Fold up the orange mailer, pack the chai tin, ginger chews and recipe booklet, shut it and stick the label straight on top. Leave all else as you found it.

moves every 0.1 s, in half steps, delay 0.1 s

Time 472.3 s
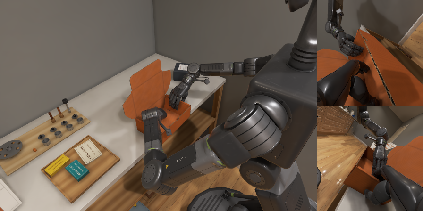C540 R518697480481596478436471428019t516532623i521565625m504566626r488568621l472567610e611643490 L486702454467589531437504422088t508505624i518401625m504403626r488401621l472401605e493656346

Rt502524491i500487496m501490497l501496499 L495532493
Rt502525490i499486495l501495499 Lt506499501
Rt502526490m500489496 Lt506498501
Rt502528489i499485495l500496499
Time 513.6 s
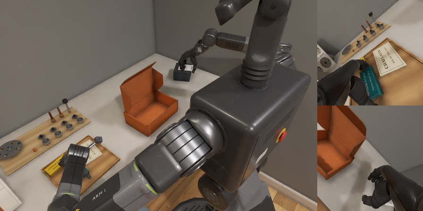C540 R532657513503600500412502548047t515516624i521577626m504578626r488579622l473581609e625614473 L403700386500600500578500437096t515523617i521387620m504386621r488386617l472389597e440632296

L500498500t500496502
Lt500495502i500504502m500502501r500506504l500506505
Lt500499500i500503501r500502501l500502501
Lt500495503i500507504m500507504r500506503l500505504
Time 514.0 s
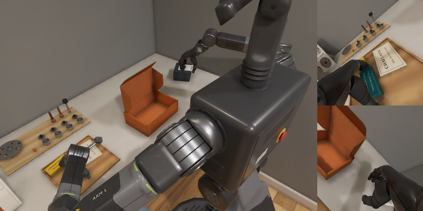C540 R532657513503600500412502548047t515516624i521577626m504578626r488579622l473581609e625614473 L403700386500600500578500437096t515518620i521390622m504388622r488390620l472393600e440632296

Lt500491505i500510504m500511503r500510501l500507504
Lt500489504i500512503m500512502r500512501l501509505
Lt500487503i500499500m500511501r500507500l501506504
Lt500498501i500495498m500505500r500506500
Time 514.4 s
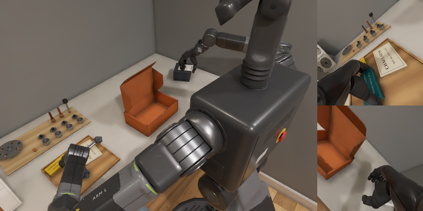C540 R532657513503600500412502548047t515516624i521577626m504578626r488579622l473581609e625614473 L403700386499600500578500437096t514512622i521398625m504401625r488401621l472401605e440632296

Lt501494502i500499500m500501500r500502500l500502501
Lt501487504i500506502m500503500r500503501
Lt500480504i500510502m500505500r500504501
Lt499477504i500512503m500507501r500505501
Li500510502
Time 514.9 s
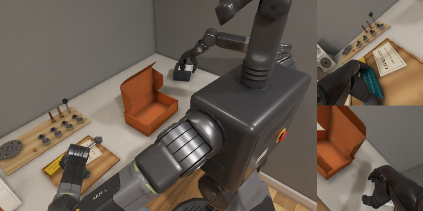C540 R532657513503600500412502548047t515516624i521577626m504578626r488579622l473581609e625614473 L403700386500600500578500437094t515509624i521400626m504401625r488401621l473404607e440632296

Lt499479503
Lm500507500
L501502497
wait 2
L503478497
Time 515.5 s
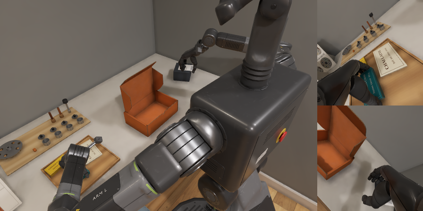C540 R532657513503600500412502548047t515516624i521577626m504578626r488579622l473581609e625614473 L403700386499600500578501437094t515509624i521399626m504402626r487402622l473404607e440632296

L503450497
L505416496
L514398497
L534404510
